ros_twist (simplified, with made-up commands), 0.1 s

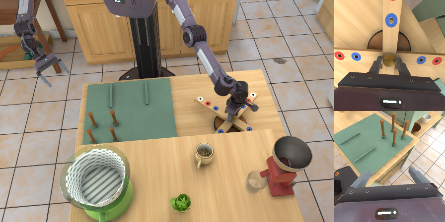R 528 -272 190, 31 64 -71, 92 -38 6, 110. L 513 635 90, 0 0 -100, 87 -49 0, 44. Camera 1347 530 1268, -55 -16 -82, -23 97 -3

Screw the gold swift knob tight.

right_twist: {linear: {x: 0.000, y: 0.000, z: 0.000}, angular: {x: 0.00, y: 0.00, z: 0.00}}
right_gripper: {position: 0.110}
left_twist: {linear: {x: 0.009, y: -0.003, z: 0.001}, angular: {x: 0.00, y: 0.00, z: 0.00}}
left_gripper: {position: 0.004}
